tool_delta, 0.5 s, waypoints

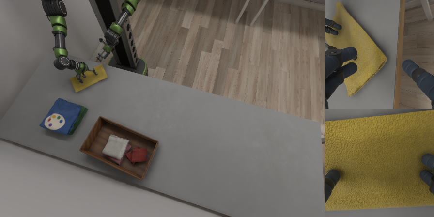R -574 1034 633, 0 100 -1, -85 -1 -52, 107, tips 0 -63 146, 12 62 147, -12 62 147. L -469 989 776, -65 67 -36, 22 62 75, 59, tips 0 39 145, 12 -38 147, -12 -38 147. Base. Camera 1835, 1 94 34, 100 -1 0

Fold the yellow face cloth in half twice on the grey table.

R474472501501500428499t500499500i500499500m500500500 L500500500500500500501t500500500i500500500m500500500 B500500500
